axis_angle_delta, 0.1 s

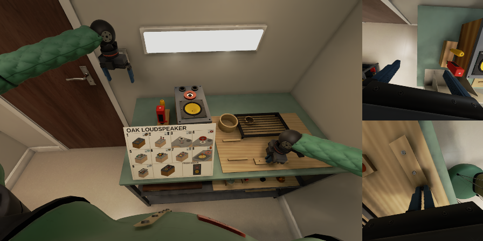R 525 -421 34, 0 0 -100, -100 2 0, 8. L 705 390 356, 0 0 -100, 0 -100 0, 110. Base. Camera 137 10 781, 62 8 -78, 13 -99 0

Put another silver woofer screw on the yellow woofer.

right position: 0.0 0.0 0.5; gripper: 0.0
left position: 0.0 0.0 0.0
base: 0.0 0.0 0.0
